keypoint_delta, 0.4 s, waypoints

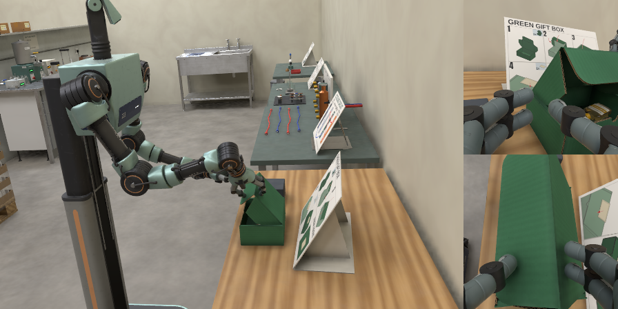R 25 632 1417, 29 79 54, 96 -26 -13, 46, tips 0 -32 146, 12 31 147, -12 31 146. L -13 678 1675, 82 2 -57, -57 -6 -82, 14, tips 0 16 145, 12 -15 147, -12 -15 146. Base. Camera 1599, -2 32 95, 100 7 0

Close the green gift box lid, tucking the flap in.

R464543505554498494547459495t500500500i500500500m500500500 L500500500498500496503501504t500500501i500501500m500500500 B500500500
